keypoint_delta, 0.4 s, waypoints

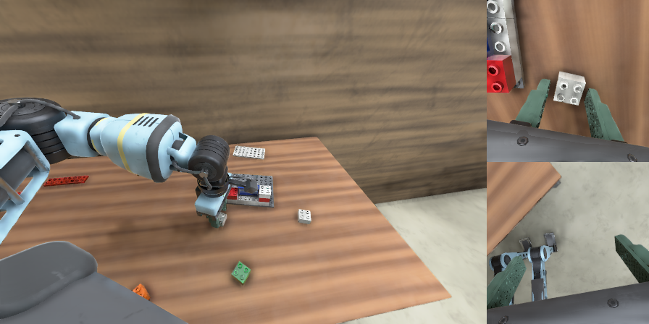R 405 257 -6, 1 100 0, 93 0 -36, 110. L -68 429 256, -1 100 0, -29 0 -96, 44. Base. Head 21 42. Camera 458, 0 67 74, 100 0 0

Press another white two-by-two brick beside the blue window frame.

L500506500500501499501501499 B500500500
